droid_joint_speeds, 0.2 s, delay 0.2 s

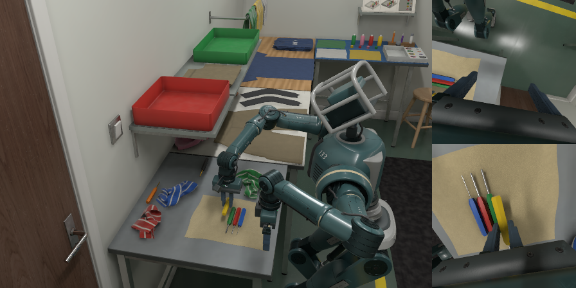R joints 102 -6 -108 68 -71 77 -19, 472 90 62, 0 0 -100, 100 -3 0, 18. L joints 24 108 -6 131 -65 93 -143, 280 360 181, 0 0 -100, 0 100 0, 110. Torso joints 296. Base. Camera 207 1336 1095, 21 -84 -51, -97 -22 -3

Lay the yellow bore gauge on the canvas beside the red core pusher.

[-0.06, -0.10, -0.04, 0.05, -0.05, -0.08, 0.15, 0.87, 0.01, 0.00, -0.01, 0.00, 0.00, 0.00, 0.00, 0.00, 0.000, 0.000, 0.000, 0.00]
